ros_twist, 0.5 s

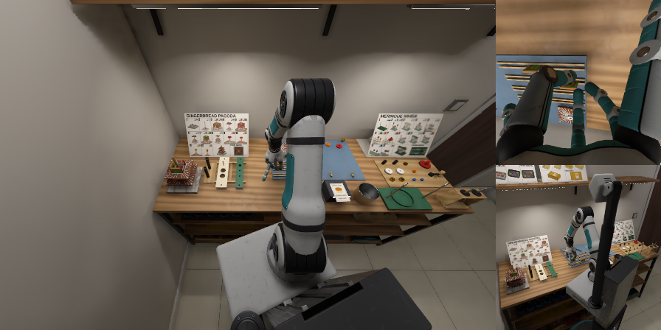R 509 -198 998, -6 -15 -99, 97 21 -9, 21, tips 0 -18 146, 111 -36 131, 11 15 147, -11 15 147, -112 -37 129. Base. Camera 13 160 1761, 58 -22 -78, -35 -94 0

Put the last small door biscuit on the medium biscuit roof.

twist: {linear: {x: -0.026, y: -0.170, z: -0.056}, angular: {x: -0.07, y: 0.00, z: -0.71}}
gripper: {position: 0.021}
thumb: {thumb_x: 0.000, thumb_y: 0.000, thumb_z: 0.000}
index: {index_x: 0.000, index_y: 0.000, index_z: 0.000}
middle: {middle_x: 0.000, middle_y: 0.000, middle_z: 0.000}
ring: {ring_x: 0.000, ring_y: 0.000, ring_z: 0.000}
little: {little_x: 0.000, little_y: 0.000, little_z: 0.000}
cmd_vel: {linear: {x: 0.000, y: 0.000}, angular: {z: 0.000}}
